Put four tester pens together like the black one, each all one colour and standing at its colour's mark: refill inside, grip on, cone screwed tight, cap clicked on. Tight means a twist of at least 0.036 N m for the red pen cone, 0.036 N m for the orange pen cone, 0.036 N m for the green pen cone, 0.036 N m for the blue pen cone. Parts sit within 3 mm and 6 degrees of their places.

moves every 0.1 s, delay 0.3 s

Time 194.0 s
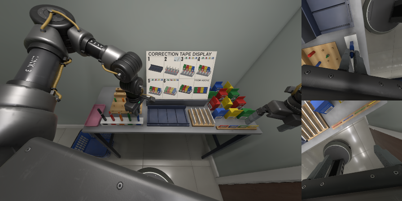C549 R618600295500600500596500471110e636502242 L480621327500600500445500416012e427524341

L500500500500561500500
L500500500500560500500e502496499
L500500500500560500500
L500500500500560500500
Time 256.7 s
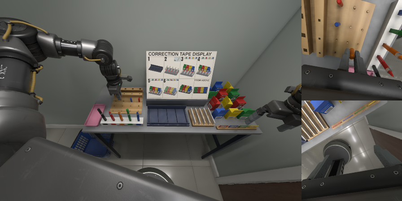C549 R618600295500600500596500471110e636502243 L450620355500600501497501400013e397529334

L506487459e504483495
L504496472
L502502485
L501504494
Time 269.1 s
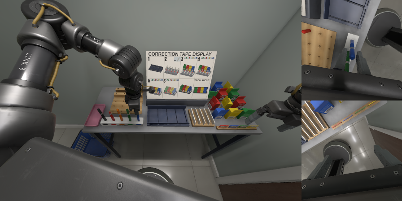C549 R618600295500600500596500471110e636502243 L480616327500600500503500400025e426521340

L500462505
L499483521500501500500e492489494
L497513538500502500500e496511504
L496533550e499524510
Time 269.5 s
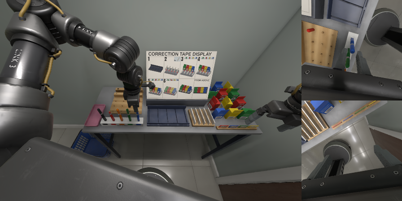C549 R618600295500600500596500471110e636502242 L480607327500600500503500400025e424516338

L496537553e502528511
L496537551500501500500
L496536549501502500500
L496536548
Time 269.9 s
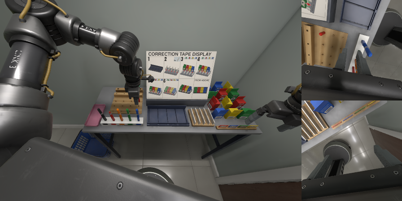C549 R618600295500600500596500471110e636502242 L479612342500600499501499400025e422517338

L496537547501501500500
L497533540501501500500
L498526529
L500516516
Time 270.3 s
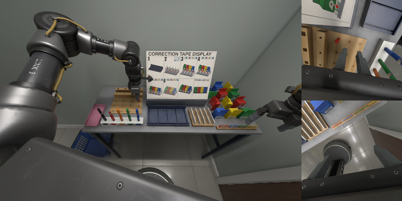C549 R618599295500600500596500471110e636502243 L478626361500600499499499400025e425528343

L500508506501501500500
L499503501
hold
L500501501
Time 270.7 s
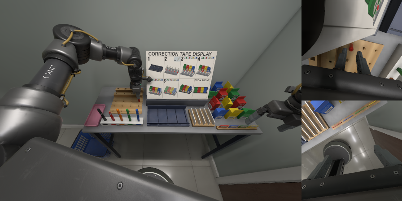C549 R618600295500600500596500471110e636502242 L477635371500600499498499400025e429536344

hold
hold
hold
L500505499
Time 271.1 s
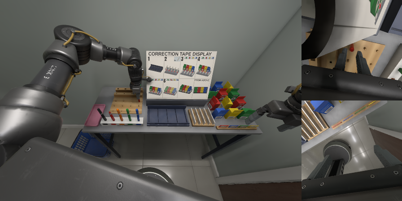C549 R618599295500600500596500471110e636502242 L477635372500600500497500400025e430537345

L500512499
L500519500e504511502
L500521500e504512502
L500517500e502508501
L500510500
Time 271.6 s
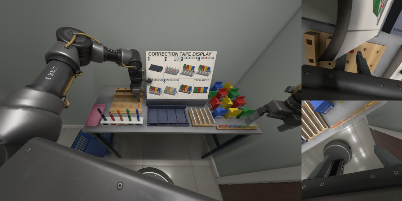C549 R618600295500600500596500471110e636502243 L477638372500600500497500400025e430539345

L500504500
L500500500
hold
L500500500500500500475
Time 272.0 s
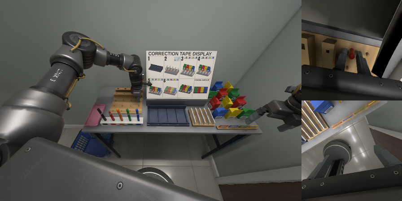C549 R618599295500600500596500471110e636501242 L477644372500600500497500400025e431542345

L500500500
hold
hold
hold
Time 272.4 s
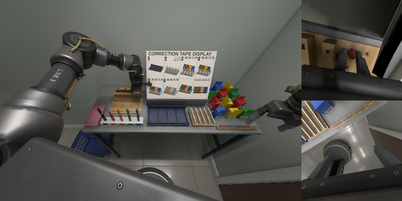C549 R618599295500600500596500471110e636501242 L477644372500600500497500400015e432542345

hold
L500493500
L500483499
L498468497
L494458493
L487454484
